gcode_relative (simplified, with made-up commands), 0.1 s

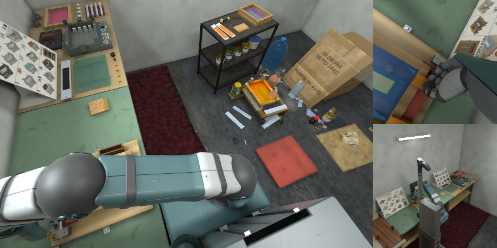R 202 578 72, 59 -12 -80, -79 14 -60, 17, tips 16 34 123, 23 65 125, 6 65 125. Base. Camera 2 150 766, 47 -18 -87, -35 -94 0

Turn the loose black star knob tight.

G91 G1 X1.0 Y1.0 Z0.2 A0.1 B-0.1 C-11.9 S0.3
